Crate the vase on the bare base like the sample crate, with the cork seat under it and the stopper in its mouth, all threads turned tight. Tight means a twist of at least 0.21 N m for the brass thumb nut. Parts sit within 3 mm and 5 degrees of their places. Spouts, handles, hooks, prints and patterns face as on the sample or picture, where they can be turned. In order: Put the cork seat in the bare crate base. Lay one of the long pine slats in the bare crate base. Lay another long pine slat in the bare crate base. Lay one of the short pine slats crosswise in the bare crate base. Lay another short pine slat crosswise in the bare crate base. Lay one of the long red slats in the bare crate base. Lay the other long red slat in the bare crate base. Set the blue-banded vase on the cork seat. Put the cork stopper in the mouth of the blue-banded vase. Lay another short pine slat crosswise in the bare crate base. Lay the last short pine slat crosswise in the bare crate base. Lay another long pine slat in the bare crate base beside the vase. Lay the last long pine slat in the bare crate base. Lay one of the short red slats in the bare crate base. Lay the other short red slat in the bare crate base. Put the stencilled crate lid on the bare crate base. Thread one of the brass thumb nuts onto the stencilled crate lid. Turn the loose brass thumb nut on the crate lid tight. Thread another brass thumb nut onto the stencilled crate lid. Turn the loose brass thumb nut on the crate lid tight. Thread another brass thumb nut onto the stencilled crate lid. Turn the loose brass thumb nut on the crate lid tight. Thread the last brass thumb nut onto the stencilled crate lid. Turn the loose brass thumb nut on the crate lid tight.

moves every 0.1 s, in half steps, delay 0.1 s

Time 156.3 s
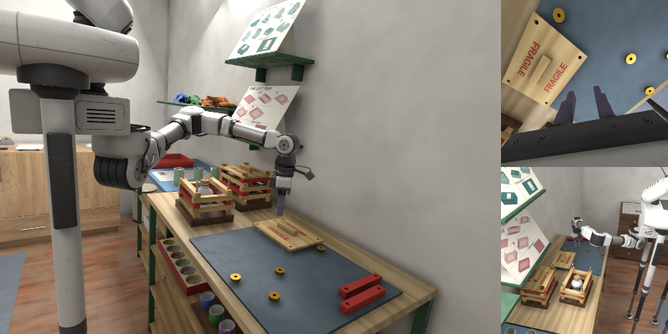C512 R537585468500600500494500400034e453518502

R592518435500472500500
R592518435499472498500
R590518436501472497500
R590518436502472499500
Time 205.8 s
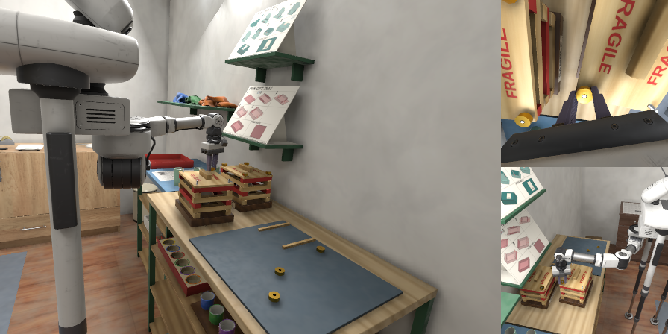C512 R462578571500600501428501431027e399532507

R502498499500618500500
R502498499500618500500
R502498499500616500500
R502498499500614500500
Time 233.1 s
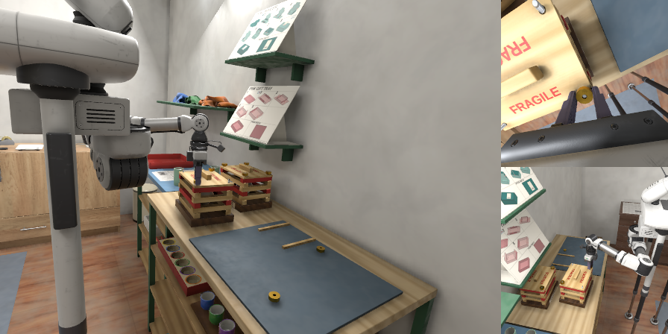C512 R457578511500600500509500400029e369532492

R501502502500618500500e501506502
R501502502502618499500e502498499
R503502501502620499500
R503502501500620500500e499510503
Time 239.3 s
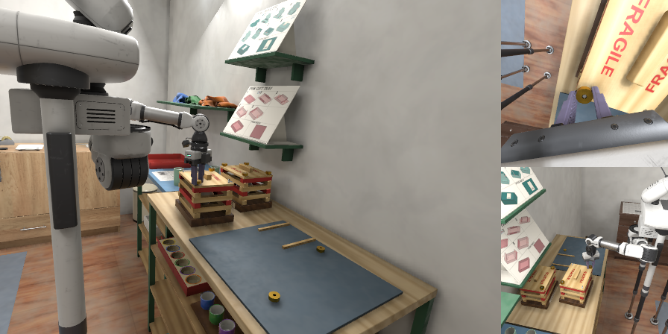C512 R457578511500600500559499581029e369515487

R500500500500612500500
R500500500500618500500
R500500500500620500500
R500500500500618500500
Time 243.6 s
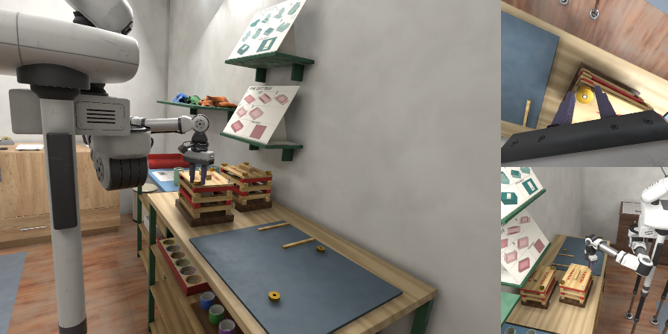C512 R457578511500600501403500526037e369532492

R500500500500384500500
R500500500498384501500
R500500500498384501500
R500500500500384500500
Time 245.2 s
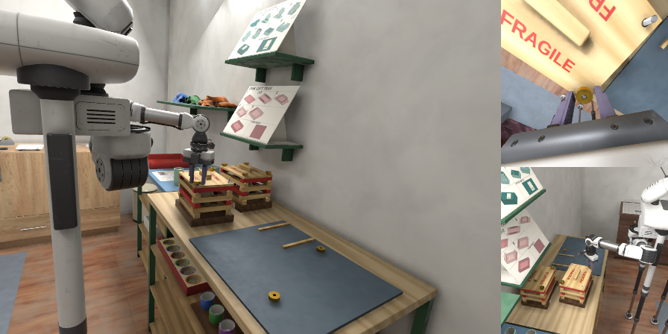C512 R457578511500600500600500493037e369516487

R500500500501384502500e500498500
R500500500500386500500e501494497
R500500500500402500500e499508503
R500500500500424500481
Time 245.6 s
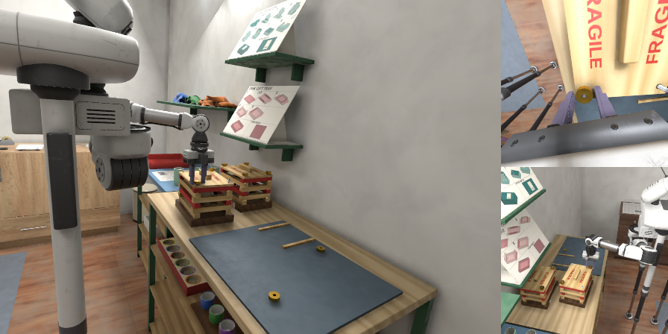C512 R457578511500600500566500575037e369516487

R500500500500456500500e501504502
hold
R500500500
hold
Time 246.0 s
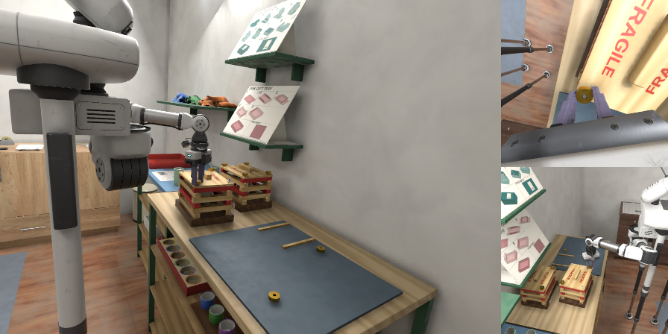C512 R457578511500600500544500590029e369517487

hold
R500500500500504500500
R500500500500528500500
R500500500500556500500
R500500500500586500500
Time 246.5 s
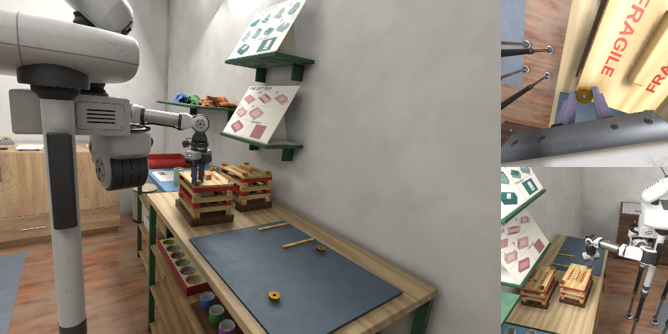C512 R457578511500600500551500586029e369517487

R500500500500606500500
R500500500500614500500
R500500500500616500500
R500500500500616500500e501542513
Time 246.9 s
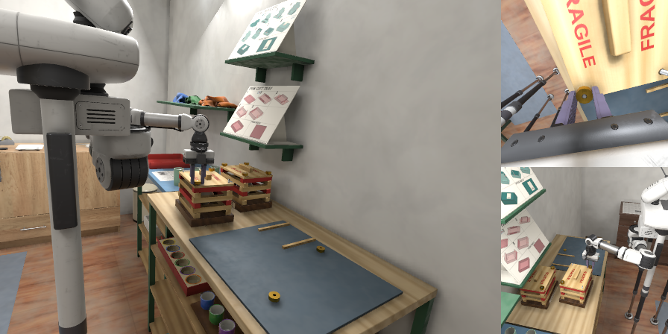C512 R457578511500600500594500534029e368524489

R500500500500616500500
R500500500500616500500
R501500502500616500500
R503500501500618500500e502508504
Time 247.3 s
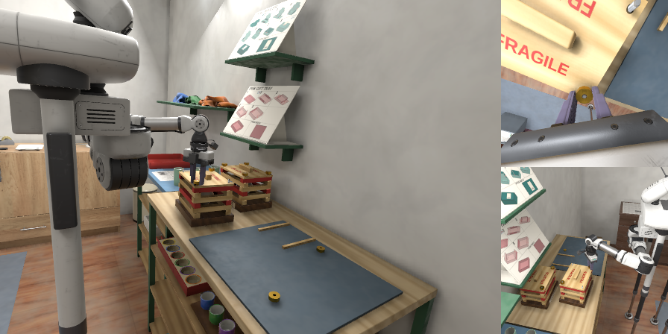C512 R457578511500600500588500453029e368532492

R502500499500618500500e500496500
R502500499500616500500
R502500499500616500500e499512503
R502500499500616500500e499492498
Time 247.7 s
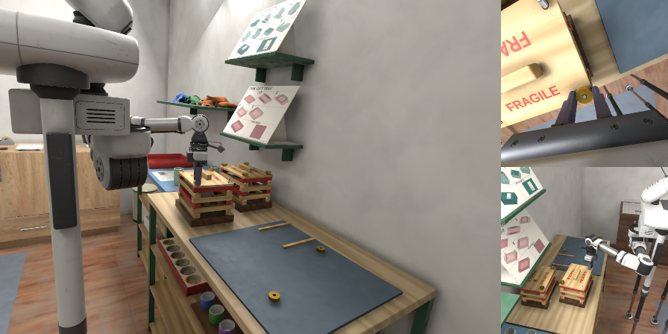C512 R456578511500600500515500401029e369534492

R502500499500618500500
R502500499500618500500
R502500499500616500500e499492498
R502500499500616500500
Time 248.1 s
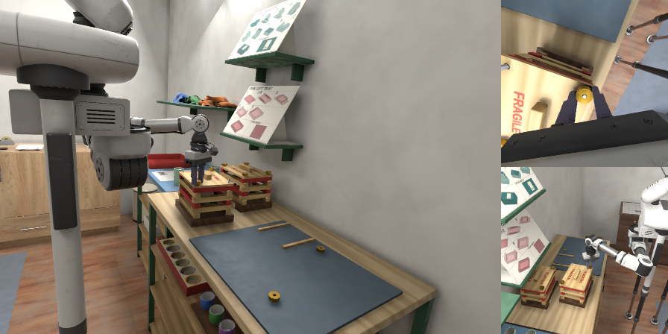C512 R456578511500600500445500417029e369535493

R502500499500616500500e501506502
R502500499500618500500e499492498
R502500499500618500500e499490498
R502500499500616500500
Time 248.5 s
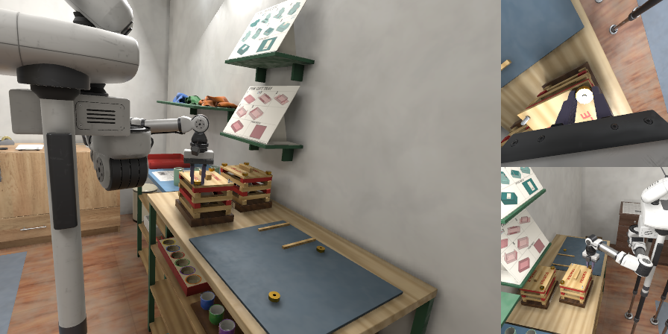C512 R457578511500600501400500496029e369533492

R502500499500616500500e498506501
R501500497500618500500e501488497
R501500497500614500500
R500500500500598500500
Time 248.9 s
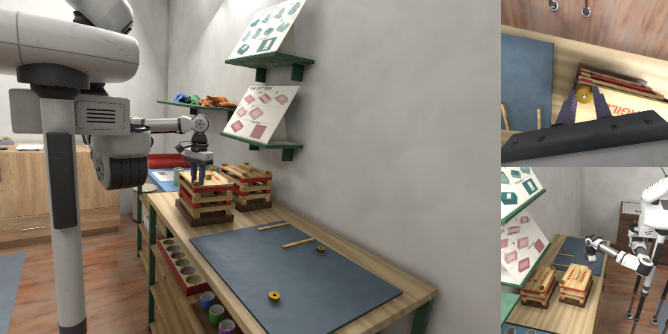C512 R457578511500600501422500563029e369533492

R500500500500576500500
R500500500500544500500
hold
hold
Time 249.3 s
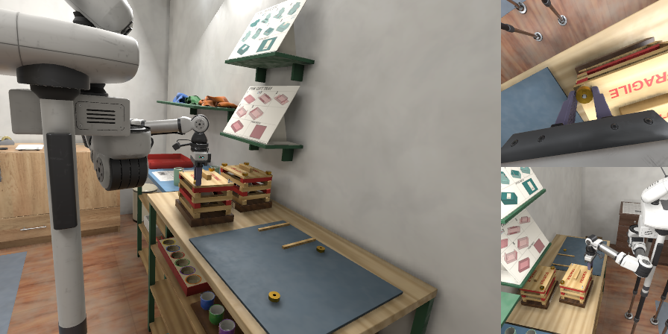C512 R457578511500600500468500595029e369537493

R500500500500500500500
R500500500500500500510
R500500500500500500508
hold
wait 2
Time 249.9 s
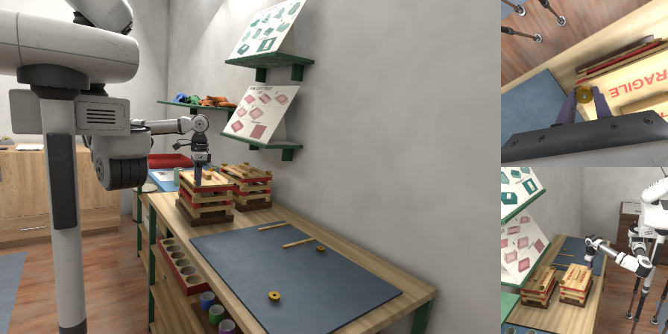C512 R457578511500600500468500595036e369537493

hold
R500500500500496500500
R500500500500472500500
R500500500500444500500
R500500500500414500500
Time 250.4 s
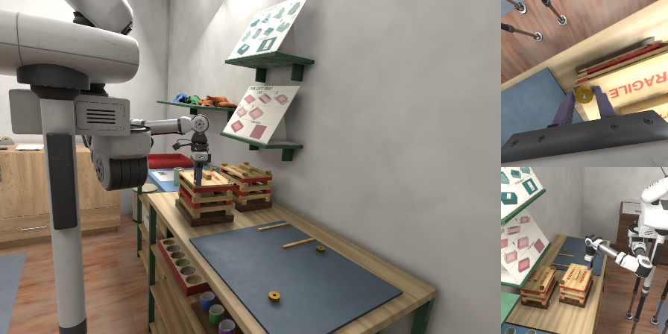C512 R457578511501600500461500592037e369536493

R500500500500394500500
R500500500498384501500
R499500498498382501500e498460490
R500500500500382500500
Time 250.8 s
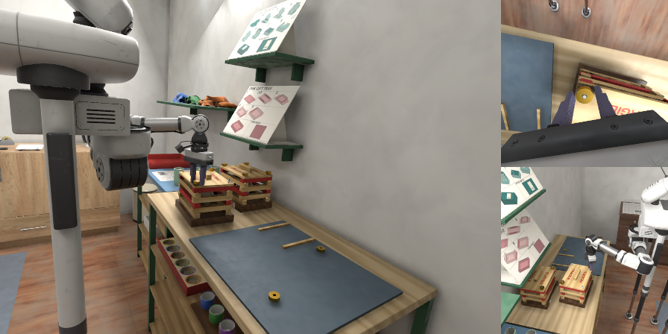C512 R457578511500600500407500536037e369529491

R500500500500384500500
R500500500500384500500
R500500500500382500500
R499500498500382500500
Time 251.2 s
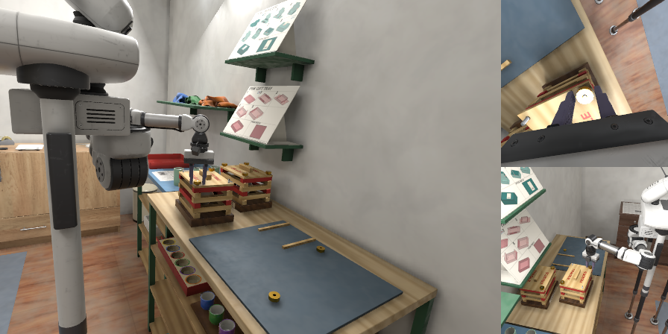C512 R457578511500600500407500464037e369523489

R500500500500382500500
R500500500500382500500e500488496
R500500500500382500500
R500500500500384500500e498506501
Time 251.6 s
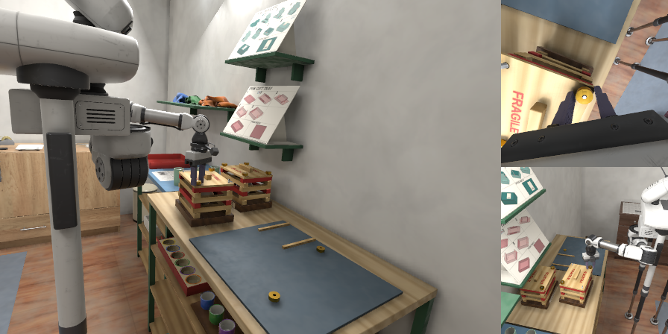C512 R457578511500600500465500406037e369516487

R500498500500384500500e497502499
R500500500502382499500e498506501
R500500500500382500500e500500500
R500500500500382500500e501494497
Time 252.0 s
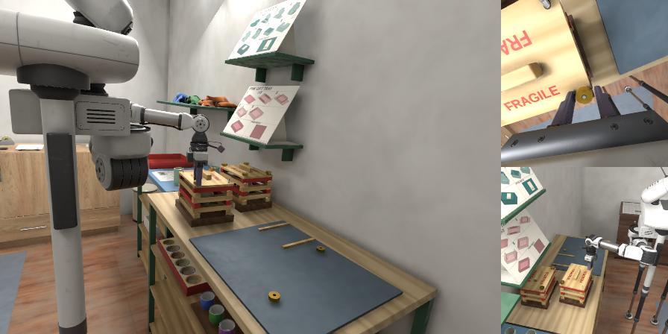C512 R457578511500600500556500417037e369517487

R500500500500382500500e501504502
R500500500500382500500
R500500500500386500500e499506503
R500500500500402500500e499508503
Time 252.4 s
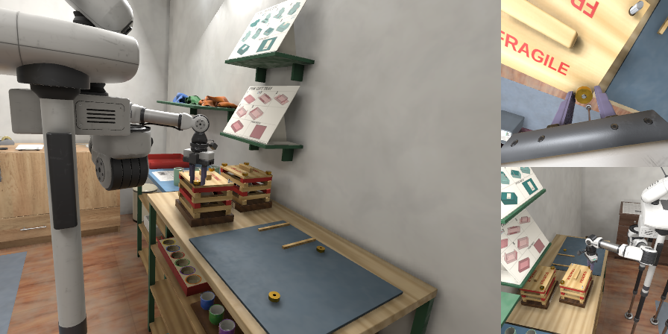C512 R457578511500600500599500486037e369516487

R500500500500424500481
R500500500500456500500
R500500500500482500500
hold
